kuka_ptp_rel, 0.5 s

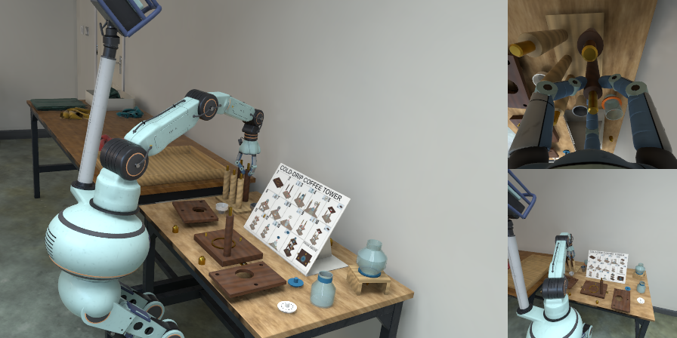R joints -21 50 50 -4 70 54, 600 240 153, 0 0 -100, 85 -52 0, 20, tips 0 -17 145, 16 10 145, -15 9 145. Torso joints 188. Base. Camera -547 -1575 839, 52 80 -30, 85 -52 9

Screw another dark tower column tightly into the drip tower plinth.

PTP_REL {A1 -0.31, A2 -2.88, A3 -4.08, A4 0.13, A5 6.93, A6 -3.39}
GRIP(24.6)
